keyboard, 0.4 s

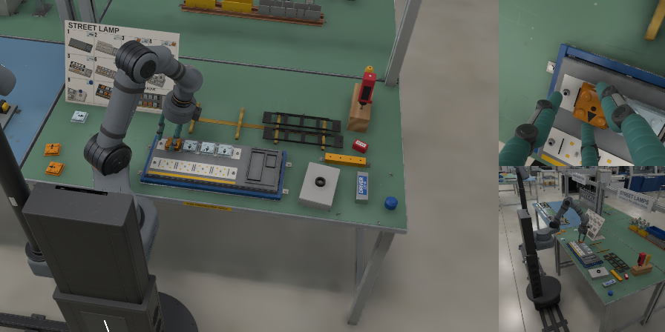R -225 1382 1295, -27 96 4, 60 13 79, 50. Base. Camera 1453, 3 76 65, 100 -3 0

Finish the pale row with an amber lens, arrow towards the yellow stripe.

> f1 z13
